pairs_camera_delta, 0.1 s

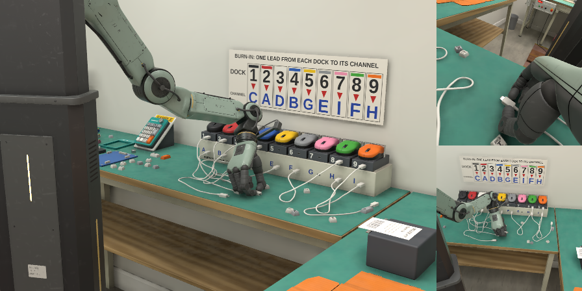R 115 147 1696, 32 95 6, -55 23 -80, 5, tips 22 38 129, 24 73 131, 8 52 90, -14 48 80. Base. Camera 552, 0 -97 -24

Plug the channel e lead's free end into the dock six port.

position x=+1 y=+0 z=+0 rotation rx=+0.0 ry=+0.0 rz=-0.1 grip=-4 thumb thumb_x=+0 thumb_y=+2 thumb_z=+0 index index_x=+0 index_y=-5 index_z=+0 middle middle_x=+0 middle_y=+0 middle_z=+0 ring ring_x=+0 ring_y=+0 ring_z=+0 | base forward=+0 left=+0 turn_left=+0.0
